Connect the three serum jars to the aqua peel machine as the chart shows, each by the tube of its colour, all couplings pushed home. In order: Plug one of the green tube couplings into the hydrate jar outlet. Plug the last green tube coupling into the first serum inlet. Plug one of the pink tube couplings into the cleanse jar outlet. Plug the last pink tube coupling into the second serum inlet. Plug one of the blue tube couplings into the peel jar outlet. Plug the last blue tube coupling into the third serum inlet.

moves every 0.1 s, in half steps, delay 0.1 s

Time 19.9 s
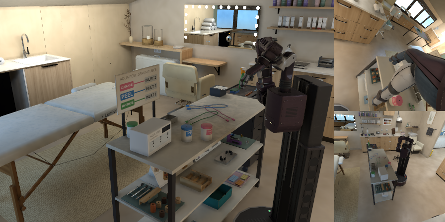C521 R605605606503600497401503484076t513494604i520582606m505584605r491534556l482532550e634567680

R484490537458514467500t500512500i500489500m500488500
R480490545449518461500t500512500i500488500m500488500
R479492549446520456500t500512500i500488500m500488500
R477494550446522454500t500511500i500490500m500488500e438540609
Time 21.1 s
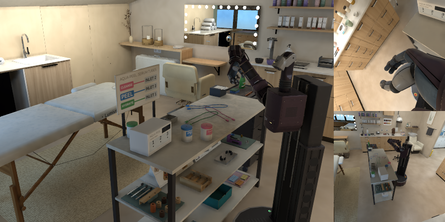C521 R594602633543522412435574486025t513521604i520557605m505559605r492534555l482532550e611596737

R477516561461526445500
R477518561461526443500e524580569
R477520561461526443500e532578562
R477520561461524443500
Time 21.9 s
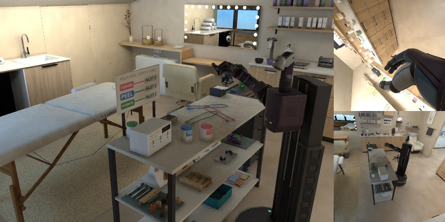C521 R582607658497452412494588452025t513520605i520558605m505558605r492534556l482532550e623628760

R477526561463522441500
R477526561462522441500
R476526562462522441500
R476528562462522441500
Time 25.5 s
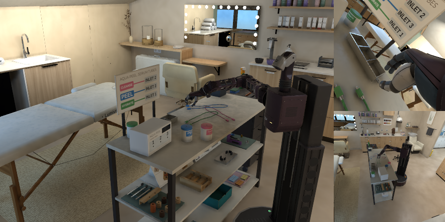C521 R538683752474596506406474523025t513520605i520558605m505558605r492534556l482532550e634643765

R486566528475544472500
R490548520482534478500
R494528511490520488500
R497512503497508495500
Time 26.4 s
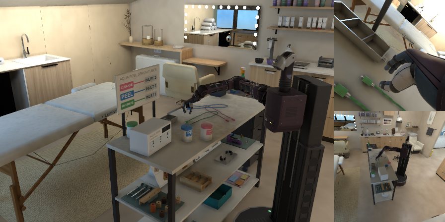C521 R536696757493600494415497552025t513520605i520558605m505558605r492534556l482532550e625644762

R501498496
R501496496
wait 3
R501514494500504498500
R498530489502506498500
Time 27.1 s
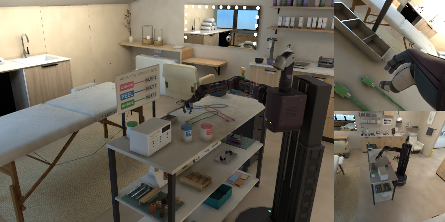C521 R536697757493600494415497553025t513520605i520558605m505558605r492534556l482532550e625644762

R497550485505508497500
R495560485505508497500
R497558487502508498500
R498550491
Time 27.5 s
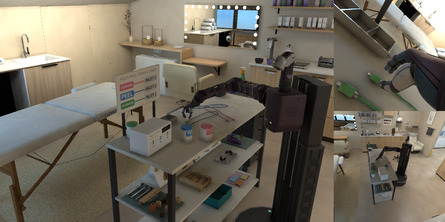C521 R535707755495600497418498557025t513520605i520558605m505558605r492534556l482532550e620647761

R501534496502502500500
R500522498t500502500m500499500
Rt500507499i500497500m500497499r500500499
R502506498t501512497i500495499m500495498r500500497l500500498
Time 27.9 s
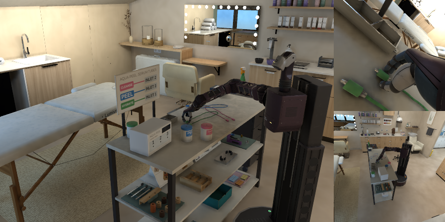C521 R535712754495600497418497558022t512522604i520557605m505557605r492534556l482532550e619648760

Rt502518495i499492498m500492497l501500498
Rt502519493i499491497m499492497l501500498
Rt501514495m499493498r500500498l501501498
Ri499492498r500500498
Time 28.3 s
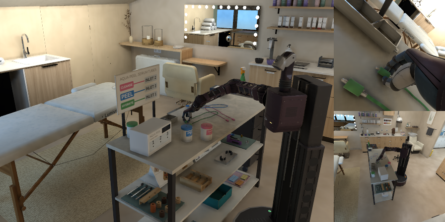C521 R535712754495600497418497558009t513531602i519553604m505552603r492534553l483533548e619649760

R500494500r500500498l500500498
R500482500t502513495i499491497m500494498r500500498l500500498
R500456498t502514495r500500498
R503430497
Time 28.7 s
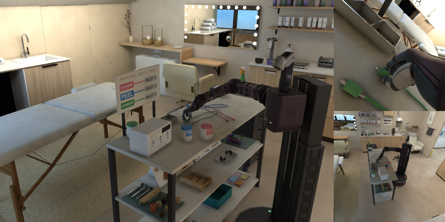C521 R535709754495600498419497558008t513531602i520553604m505551603r492534550l482533545e620648760

R503406497r500500498l500501498
R500400498
R500430498
R500470498t502515495i499490498m500493498r500501499l500501499
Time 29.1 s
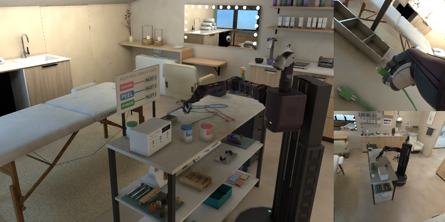C521 R535692754495600497419497558008t513531603i520553604m505551604r492534549l482534544e622644761

R500494498
hold
hold
R498484498505502505500t502516493i498490496r500501499
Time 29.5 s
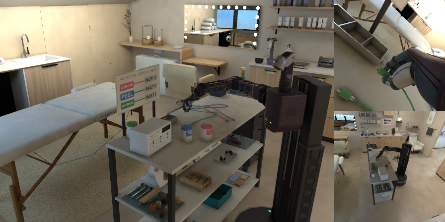C521 R535691754495600497419497558008t513531603i520552605m505551604r492534548l482535543e622644761

R497468497514504511500
R495440497526508522500
R490418498536510532500
R488404497545510538500
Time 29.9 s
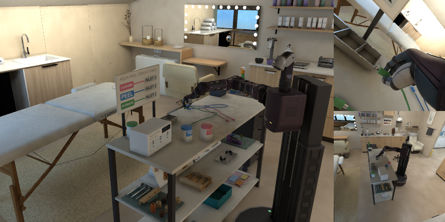C521 R533679755479596517424473559008t513531603i520553605m505551604r492535547l482535543e623644762

R486402499549508541500
R482406498552504544500
R480414500552500544500
R480424500551494539500
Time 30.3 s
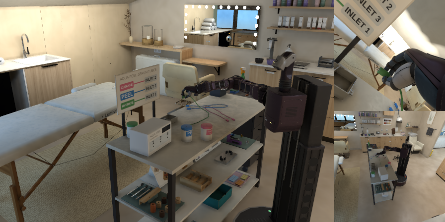C521 R529662756457578545437438548008t513531603i520553605m505551604r492535547l482535543e621644761

R482436500548492535500
R485454501538492524500t502515494m500492496r499501500
R490472500525494516500
R494486501512496509500
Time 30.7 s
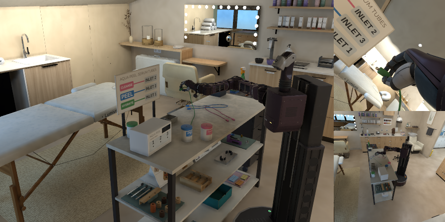C521 R525651757442556559449418526008t513531603i520552605m505551604r491536547l482535543e621644761

R498494500
hold
hold
hold
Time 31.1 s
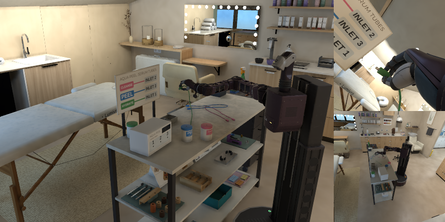C521 R525651757440553560450417524008t513531603i520552605m505551604r491536547l482535543e621644761

hold
B502499504
B508497516
B515494532
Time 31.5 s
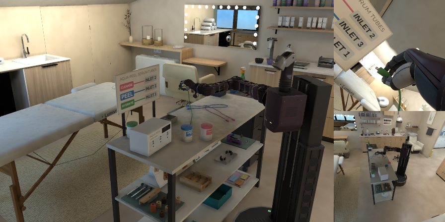C521 R523650755439553559450417523008t513531603i520552605m505551604r491536547l482535543e618644760

B523490547
B529488559
B532487567
B533487569
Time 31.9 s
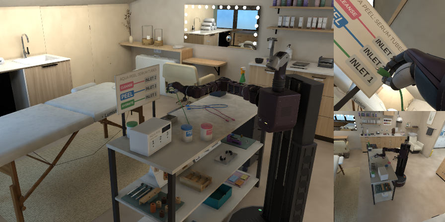C521 R495651731431554548446417515008t513531603i520552605m505551604r491536547l482535543e589644752

B532488567
B529489560
B523491547
B516493532
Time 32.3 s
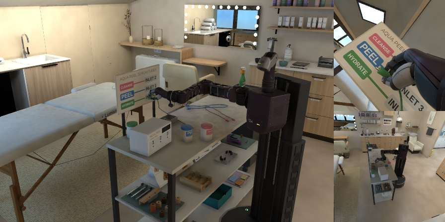C521 R470651699423554535444417505008t513531603i520552605m505550604r491536547l482535543e560644737

B507497516
hold
hold
hold
